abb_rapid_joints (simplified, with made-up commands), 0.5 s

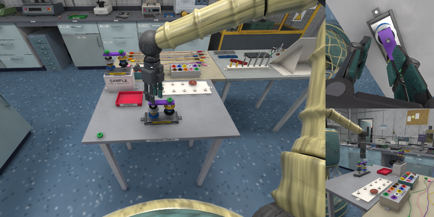R joints 136 35 47 115 -60 -66 24, 649 -132 179, 1 0 -100, 58 -82 1, 40. Torso joints 520. Camera 130 -23 594, 70 -21 -68, -28 -96 0
MoveAbsJ [136.3,35.2,46.8,115.5,-60.3,-65.8,24.4], v10, fine, tool0;
g_MoveTo 40.4;
Set_torso [520.4];

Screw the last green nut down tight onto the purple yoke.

MoveAbsJ [129.0,24.4,54.0,112.9,-61.6,-62.7,14.8], v300, fine, tool0;
